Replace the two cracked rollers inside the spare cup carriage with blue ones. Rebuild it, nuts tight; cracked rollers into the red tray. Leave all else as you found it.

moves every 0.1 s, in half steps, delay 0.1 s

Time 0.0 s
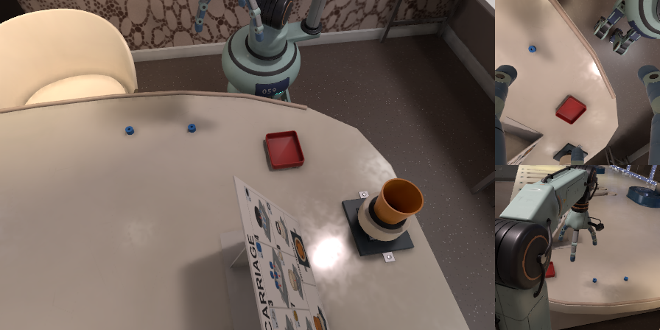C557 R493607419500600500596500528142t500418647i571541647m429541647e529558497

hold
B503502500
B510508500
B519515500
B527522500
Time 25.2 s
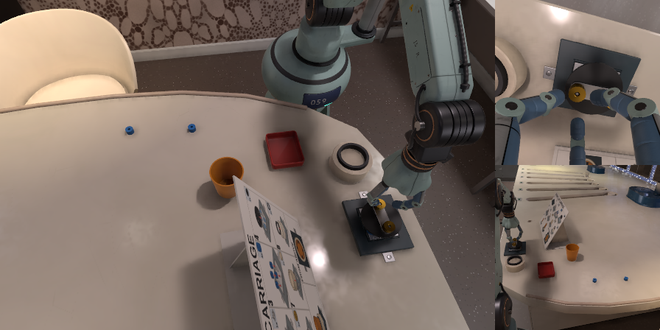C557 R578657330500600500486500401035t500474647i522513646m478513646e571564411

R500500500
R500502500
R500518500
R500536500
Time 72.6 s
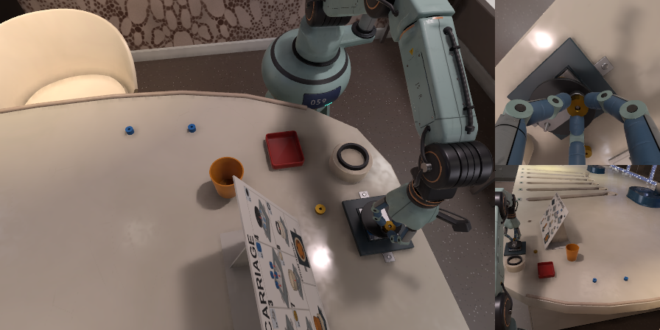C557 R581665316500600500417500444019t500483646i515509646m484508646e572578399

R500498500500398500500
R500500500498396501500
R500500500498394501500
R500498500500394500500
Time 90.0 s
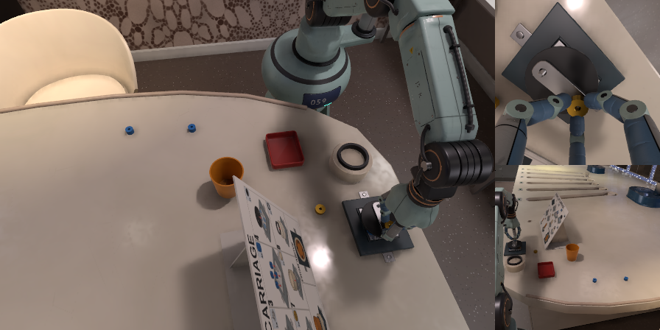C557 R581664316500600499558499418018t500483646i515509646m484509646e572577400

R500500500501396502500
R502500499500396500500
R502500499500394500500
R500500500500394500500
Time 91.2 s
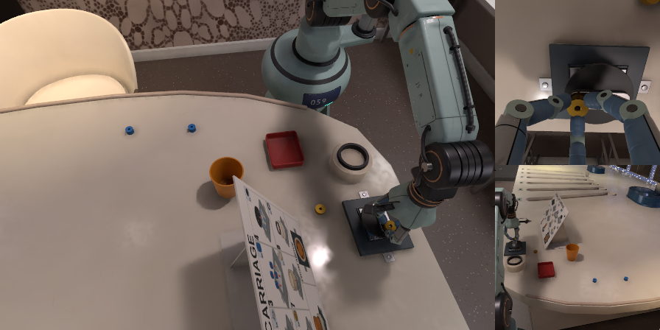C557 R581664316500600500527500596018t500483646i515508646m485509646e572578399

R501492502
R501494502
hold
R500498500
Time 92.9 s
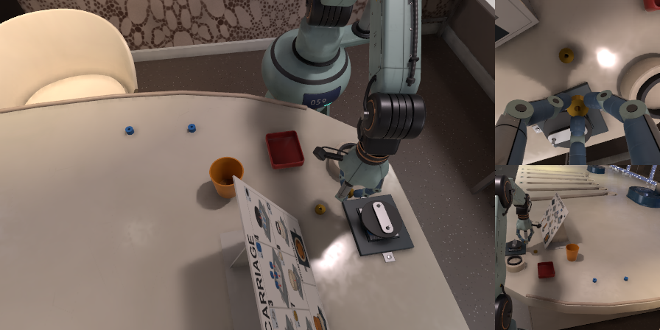C557 R556658336501600499576500565018t500483646i515508646m485509646e561559416

R444524544503536501500
R447530541503536501500
R452536537500536500500
R459546532500536500500
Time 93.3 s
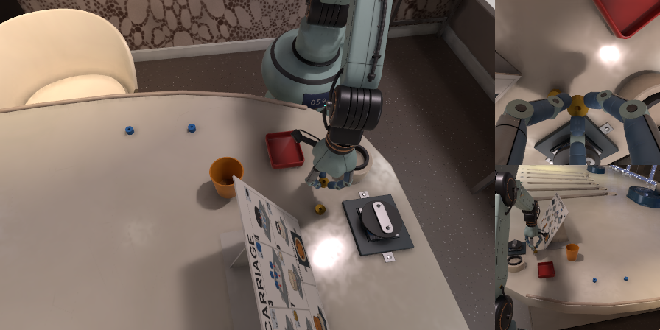C557 R544664346501600500591500542018t500483646i515508646m485509646e557557419

R465552528500536500500
R480548516501526502500
R491538505501516502500
R498528501500508500500
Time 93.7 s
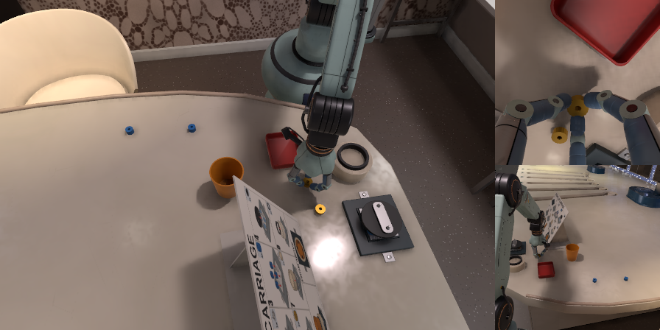C557 R539675350500600500598500522018t500483646i515508646m485509646e555559417

R500518500i482491490m516490491
R500508500
Rt500511495i487493493m513492493
Rt500504499i496497498m505497498
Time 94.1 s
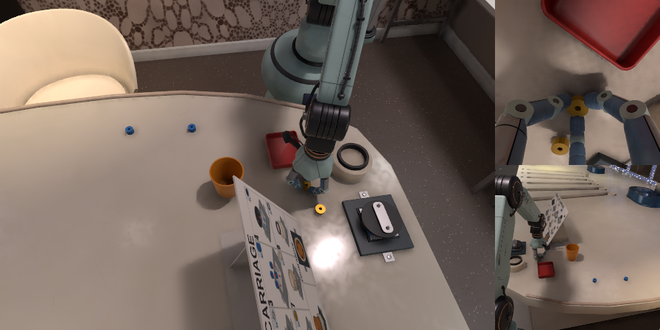C557 R539677350500600500598500521019t500483646i515509646m484509646e554560416

R500502500t500499500i501500500m500501500
Rt500497500i503501500m498502500
Rt500495500i504502500m496503500
Rt500493500i505503500m495503500
hold
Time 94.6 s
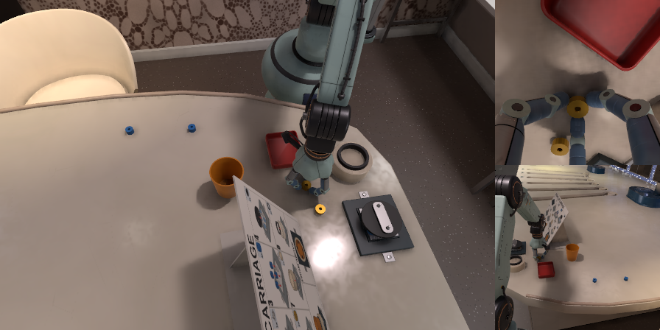C557 R539677350500600500598500521028t500478646i519511646m480512646e554560415

Rt500497500
hold
hold
R500480500
R502460499t500493500i506503500m494503500
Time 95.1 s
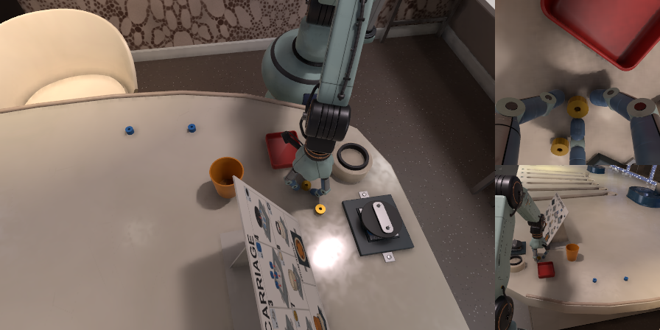C557 R539677350500600500598500521034t500475646i522512646m478513646e554560415

R512442493t500482500i516509500m484509500
R526434484t500471500i526515500m475514500
R546438470t500470500i527516500m473515500
R562450460m481511500
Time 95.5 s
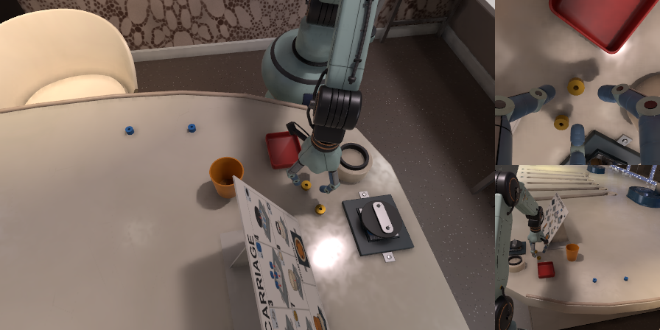C557 R542666348500600499598500521066t500458647i535520647m465520647e556556420

R573466454
R577476450
R579486449
R581494449
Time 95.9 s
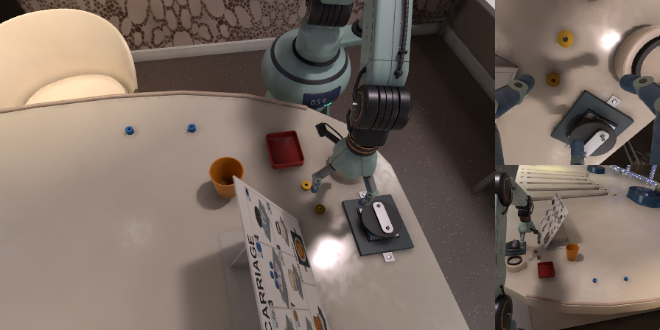C557 R559656336500600500598500521108t500438647i553531647m446531647e564560415

R577504450
R574510453
R561518463
R540522475
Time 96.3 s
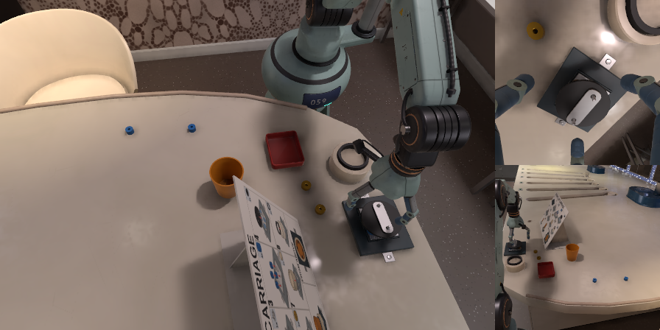C557 R574657326500600500598500521108t500438647i554531647m446531647e569566408

R520516486
hold
hold
hold
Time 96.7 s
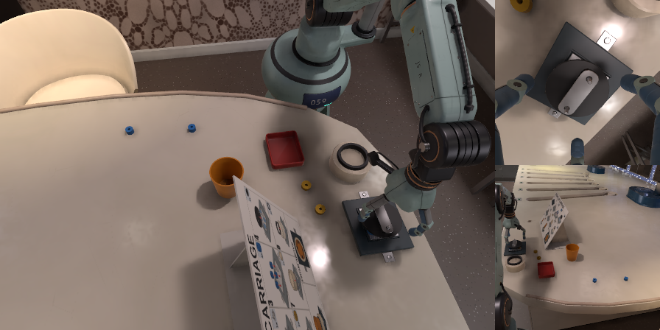C557 R580660323500600500598500521108t500438647i554531647m446531647e571570405

hold
hold
R498516501
R498532501
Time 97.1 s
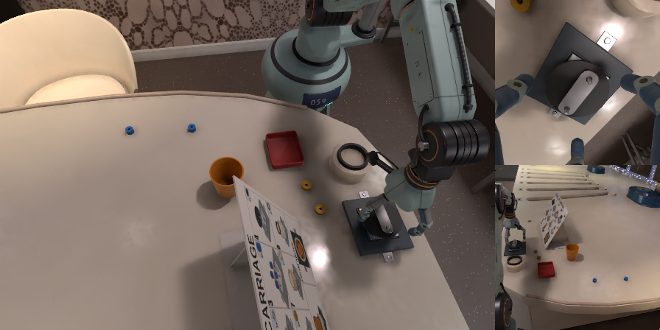C557 R579662323500600500598500521108t500438647i554531647m446531647e571570405

R500536500
R502530499
R500524500
R500518500
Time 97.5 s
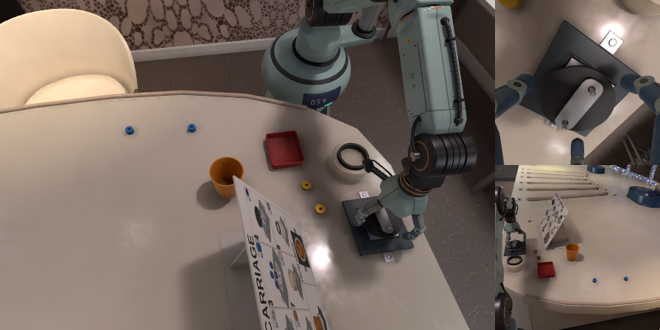C557 R580669323500600500598500521108t500438647i554531647m446531647e572573403

R500512500
R500504500
hold
Rt500508500i496497500m504498500
hold
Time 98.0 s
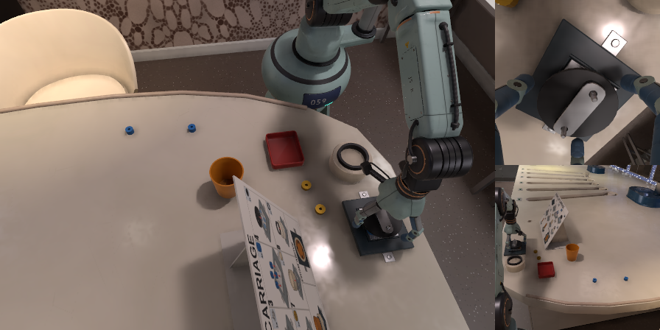C557 R579670323500600500598500521108t500438647i554531647m446531647e572573403

Rt500506500i495497500m504498500
Rt500501500i495498500m504497500
Ri495498500m504497500
Ri495498500m504497500
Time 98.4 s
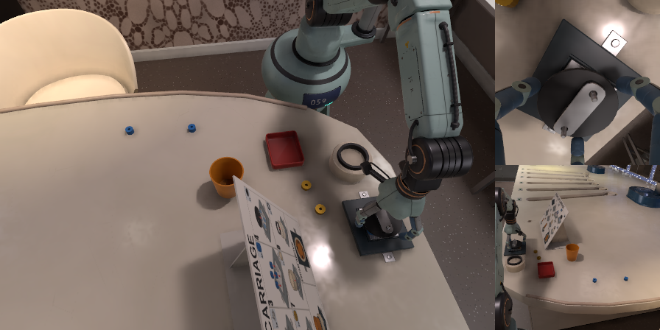C557 R579670323500600500598500521095t500445647i548528646m451528647e572573403

Rt500502500i496497500m504498500
Rt500503500i500499500m501500500
Rt500504500
Rt500501500i496498500m504498500
Rt500506499i488494499m511494499
Rt500511499i481490498m518490498
Rt500513499i480489497m519489497
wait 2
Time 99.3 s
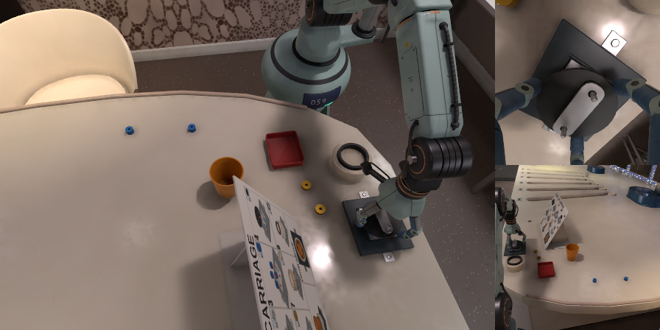C557 R580670323500600500598500521088t500447646i545526646m455525646e572573403

R500480500m518491498
R500458500
R498448505
R496448512
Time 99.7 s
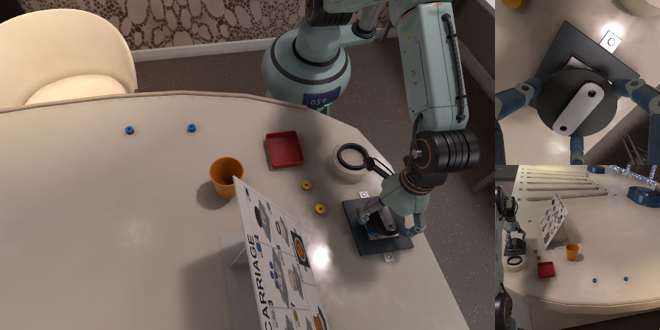C557 R579663323500600499598500521088t500447646i545526646m455525646e571570405

R492456537
R487466562
R482476579
R480486584
